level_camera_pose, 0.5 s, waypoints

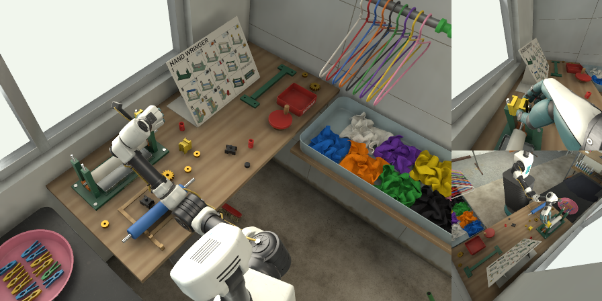R -296 1061 994, -40 77 50, 67 -13 73, 27, tips 22 32 124, 22 72 128, 4 76 125, -13 77 122, -28 79 109. Base. Camera 1255, 0 78 62, 100 0 0
R426765498460577550567487573027t500500500i500500500m500500500r500500500l500500500 B500500500

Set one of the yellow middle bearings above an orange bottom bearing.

R426784498461578549567488573012t500506499i500494499m500499500r500501500
